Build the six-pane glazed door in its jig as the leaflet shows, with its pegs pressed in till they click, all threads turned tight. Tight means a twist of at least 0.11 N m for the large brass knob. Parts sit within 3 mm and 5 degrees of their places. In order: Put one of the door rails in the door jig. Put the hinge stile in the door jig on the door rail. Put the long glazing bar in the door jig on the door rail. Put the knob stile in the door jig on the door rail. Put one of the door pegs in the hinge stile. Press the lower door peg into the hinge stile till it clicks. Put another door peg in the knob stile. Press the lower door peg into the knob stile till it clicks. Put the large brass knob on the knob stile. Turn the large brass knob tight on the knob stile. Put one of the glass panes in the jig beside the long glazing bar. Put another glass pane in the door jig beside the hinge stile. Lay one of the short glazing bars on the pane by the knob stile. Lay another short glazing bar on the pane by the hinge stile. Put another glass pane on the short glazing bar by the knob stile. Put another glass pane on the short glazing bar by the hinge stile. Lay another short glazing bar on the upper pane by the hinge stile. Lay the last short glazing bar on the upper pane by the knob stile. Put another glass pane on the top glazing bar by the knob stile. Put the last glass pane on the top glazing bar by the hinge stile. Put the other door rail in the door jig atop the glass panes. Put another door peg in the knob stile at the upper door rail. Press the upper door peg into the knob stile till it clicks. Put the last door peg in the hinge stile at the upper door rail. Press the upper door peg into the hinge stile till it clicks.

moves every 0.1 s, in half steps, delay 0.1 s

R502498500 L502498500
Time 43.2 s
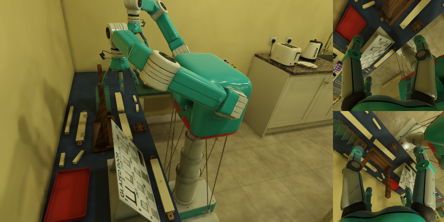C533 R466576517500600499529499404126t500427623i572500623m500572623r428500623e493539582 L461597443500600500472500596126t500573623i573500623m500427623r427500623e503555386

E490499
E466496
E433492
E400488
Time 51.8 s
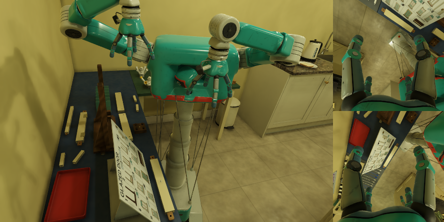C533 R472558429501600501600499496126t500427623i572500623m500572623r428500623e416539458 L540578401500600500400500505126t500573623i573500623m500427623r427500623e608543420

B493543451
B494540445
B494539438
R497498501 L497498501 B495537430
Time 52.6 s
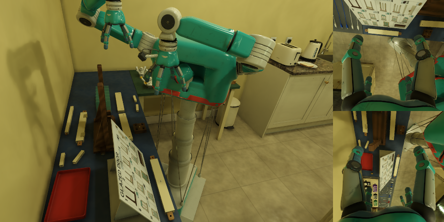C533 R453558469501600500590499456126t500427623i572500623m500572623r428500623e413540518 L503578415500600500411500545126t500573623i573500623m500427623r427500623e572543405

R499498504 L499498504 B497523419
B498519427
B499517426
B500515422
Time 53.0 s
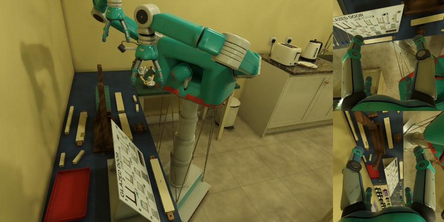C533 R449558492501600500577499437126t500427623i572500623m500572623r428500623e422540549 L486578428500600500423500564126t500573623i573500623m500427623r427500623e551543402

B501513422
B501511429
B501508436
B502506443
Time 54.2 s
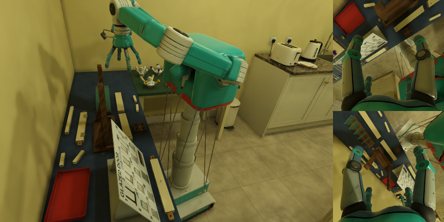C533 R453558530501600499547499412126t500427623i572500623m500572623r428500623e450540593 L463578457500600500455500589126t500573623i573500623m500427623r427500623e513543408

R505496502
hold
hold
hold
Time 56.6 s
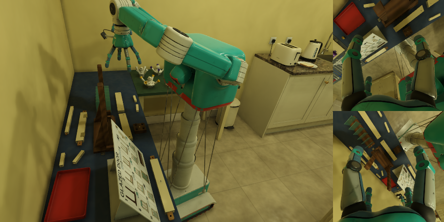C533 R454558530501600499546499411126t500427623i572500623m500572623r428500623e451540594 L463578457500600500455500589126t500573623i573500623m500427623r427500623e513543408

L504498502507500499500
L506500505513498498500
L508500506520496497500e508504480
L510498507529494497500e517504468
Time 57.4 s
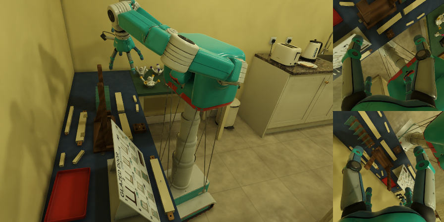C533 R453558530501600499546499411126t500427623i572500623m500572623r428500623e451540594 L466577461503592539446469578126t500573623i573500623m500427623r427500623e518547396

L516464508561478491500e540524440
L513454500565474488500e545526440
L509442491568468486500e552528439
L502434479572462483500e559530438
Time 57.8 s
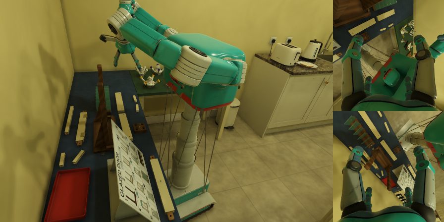C533 R454558530501600499546499411126t500427623i572500623m500572623r428500623e451540594 L469569462500569573432446550126t500573623i573500623m500427623r427500623e525550386

L495426461573456481500e567528440
L490422445575450478500e575530442
L483422424576446474500e581526448
L479428401576442472500e587524453
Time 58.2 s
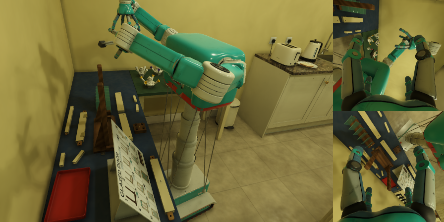C533 R454558530501600499546499411126t500427623i572500623m500572623r428500623e451540594 L466552453477523595416446492126t500573623i573500623m500427623r427500623e539556373

L476436382572438470500e591522459
L479446367571436467500e594516467
L485460359569436466500e593508476
L493476357565438466500e590506483
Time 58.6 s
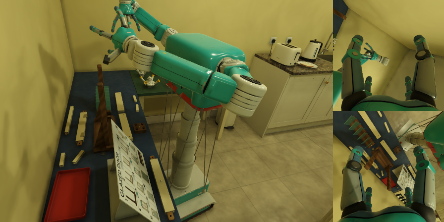C533 R454558530501600499546499411126t500427623i572500623m500572623r428500623e451539594 L460539427436486576426486435126t500573623i573500623m500427623r427500623e559560365

L504488358559438465500
L516502364553440462500
L530516378550446460500
L542528393545450460500e575486507
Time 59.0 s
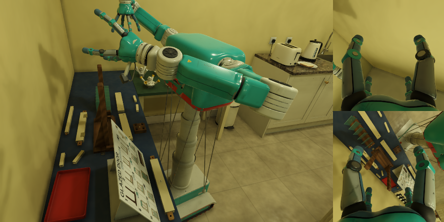C533 R454558530501600499546499411126t500427623i572500623m500572623r428500623e451540594 L462539392405487527470541414126t500573623i573500623m500427623r427500623e582558363

L550536413540454458500e565492509
L558548431536458456500e561486513
L564554450532462456500e559480517
L569556466530468455500e553480519
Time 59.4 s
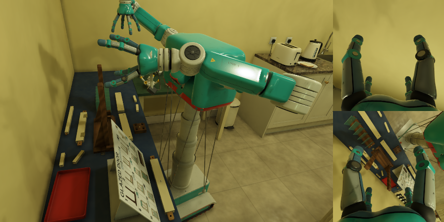C533 R454558530501600499546499411126t500427623i572500623m500572623r428500623e451539594 L474550376401515495514566426126t500573623i573500623m500427623r427500623e596555366

L574558480527472456500e548480520
L574556491523478456500
L572552499519482458500
L571546507518484462500
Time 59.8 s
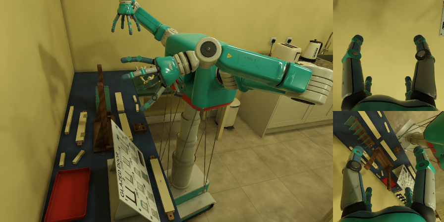C533 R454558530501600499546499411126t500427623i572500623m500572623r428500623e451539594 L490563373414548484548567444126t500573623i573500623m500427623r427500623e606551370

L565542513516486465500
L560534515512490468500
L551528515510492472500
L543522513509494478500
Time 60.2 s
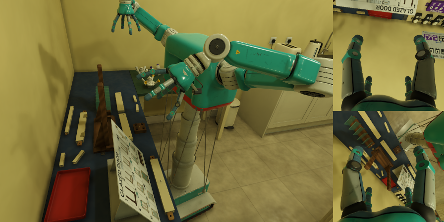C533 R454558530501600499546499411126t500427623i572500623m500572623r428500623e451539594 L502572375427567483566560454126t500573623i573500623m500427623r427500623e610548373

L533514510507496483500
L521508507504498488500
L511502506
hold
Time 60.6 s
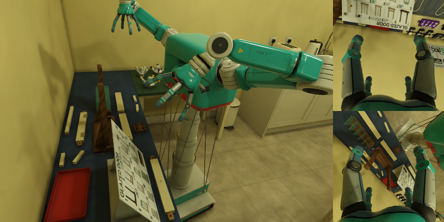C533 R454558530501600499546499411126t500427623i572500623m500572623r428500623e451539594 L508575377436575484573554458126t500573623i573500623m500427623r427500623e613547375

hold
hold
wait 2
L502496501
hold
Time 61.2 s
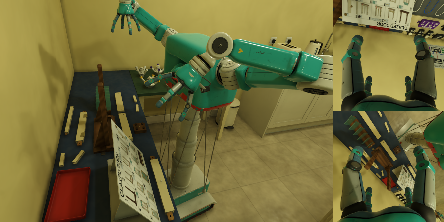C533 R454558530501600499546499411126t500427623i572500623m500572623r428500623e451539594 L508575377436575484573554458126t500573623i573500623m500427623r427500623e613547375

hold
hold
R500500500500502500500
R490508497495510502500
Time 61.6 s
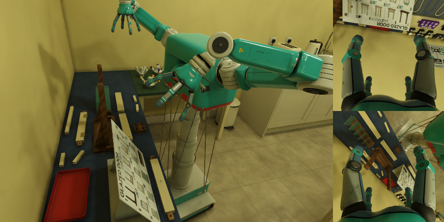C533 R454558530501600499546499411126t500427623i572500623m500572623r428500623e451540594 L508575377436575484573554458126t500573623i573500623m500427623r427500623e613547375

R475522492489524503500e497520514
R457536487481540506500e495534522
R442548486476554508500e496544529
R436552489473560509500e501546537
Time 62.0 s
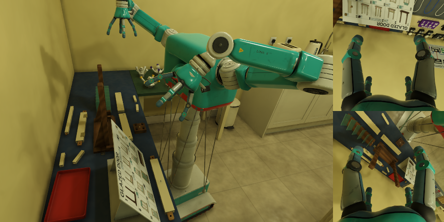C533 R445566527495599487520488403126t500427623i572500623m500572623r428500623e450546598 L508575377436575484573554458126t500573623i573500623m500427623r427500623e613547375

R438548493473556509500e506542537
R445540497475548509500e508536533
R457528500480536508500e508526524
R475514501489522503500e506512514
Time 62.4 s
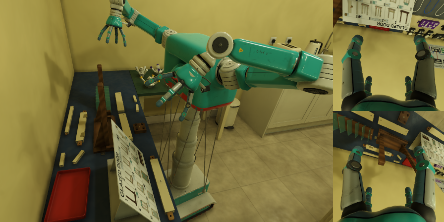C533 R432575526482595474486471405126t500427623i572500623m500572623r428500623e451554605 L508575377436575484573554458126t500573623i573500623m500427623r427500623e613547375

Re502506505
hold
R502498501
hold
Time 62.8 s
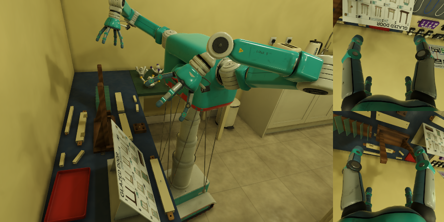C533 R431575526481594473482470406126t500427623i572500623m500572623r428500623e451554605 L508575377436575484573554458126t500573623i573500623m500427623r427500623e613547375

hold
hold
R502496501499500502500
hold
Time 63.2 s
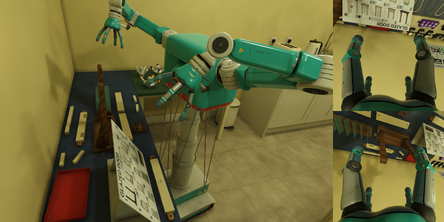C533 R431575526481594473483470406126t500427623i572500623m500572623r428500623e452554605 L508575377436575484573554458126t500573623i573500623m500427623r427500623e613547375

R504496502
hold
hold
R502500501t500501500i499500500m500499500r501500500
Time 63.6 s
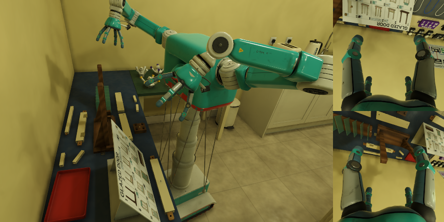C533 R431575526480594473483469406126t500427623i572500623m500572623r428500623e452554606 L508575377436575484573554458126t500573623i573500623m500427623r427500623e613547375

R504508509t500509500i491500500m500491500r509500500
R509522518501502498500t500512500i488500500m500488500r512500500
R515544532501504494500t500511500i489500500m500489500r511500500 L502496501
R517566545503506490500t500508499i490500499m500490499r510500499
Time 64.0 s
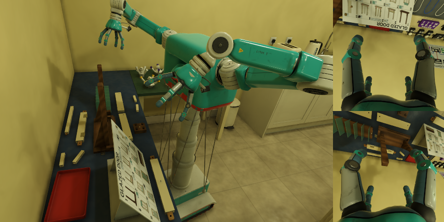C533 R432579528481595473481470406112t500437624i563500624m500563624r437500624e453555608 L508575377436575484573554458126t500573623i573500623m500427623r427500623e613547375

R521580551505510487500t500506500i489500500m500489500r511500500
R524588553506510485500t500505500i496500500m500496500r504500500
R524592553505508487500t500506500i495500500m500495500r505500500
R522592552504508488500t500500501i495500500m500495500r505500500
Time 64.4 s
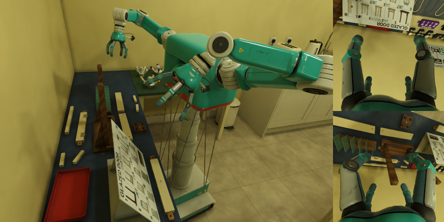C533 R437600541490597478472476407095t500445623i554500623m500554623r446500623e465556621 L508575377436575484573554458126t500573623i573500623m500427623r427500623e613547375

R522592550505508491500t500510501i477500498m500477498r523500498
R521594547505506491500t500502500i499500500m500499500r501500500
R517598545506506492500t500504499i496500500m500496500r504500500
R514598543506506492500t500498499i510500500m500510500r490500500
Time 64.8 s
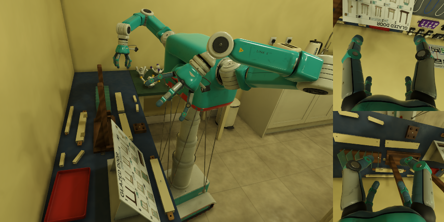C533 R441618550495598481466481408078t500451624i543500623m500543623r457500623e471555625 L508575377436575484573554458126t500573623i573500623m500427623r427500623e613547375

R509600539506506492500
R505602534505506494500
R500604531507508495500
R495604527507506495500
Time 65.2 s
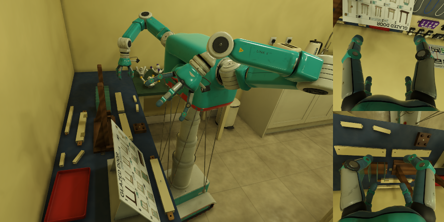C533 R442644559500599487460488409087t500449623i550500623m500550623r450500623e470562626 L508575377436575484573554458126t500573623i573500623m500427623r427500623e613547375

R489604521508506497500e470558489
R482604518510506498500e466564483
R474602511510506498500
R469600507509506500500
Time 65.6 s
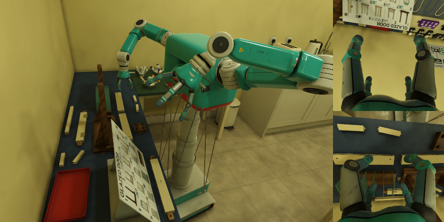C533 R438667563502600493456495411088t500449623i550500623m500550623r450500623e463577623 L508575377436575484573554458126t500573623i573500623m500427623r427500623e613547375

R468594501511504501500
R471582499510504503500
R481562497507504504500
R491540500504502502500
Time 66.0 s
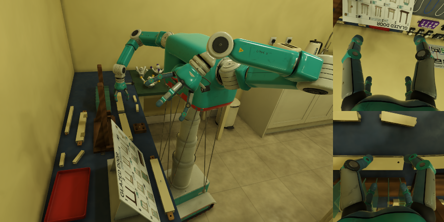C533 R432685563501600500453500412088t500449623i550500623m500550623r450500623e458591617 L508575377436575484573554458126t500573623i573500623m500427623r427500623e613547375

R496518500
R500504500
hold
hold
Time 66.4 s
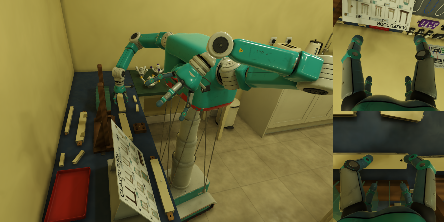C533 R431688563500600500453500412088t500449623i550500623m500550623r450500623e458593616 L508575377436575484573554458126t500573623i573500623m500427623r427500623e613547375

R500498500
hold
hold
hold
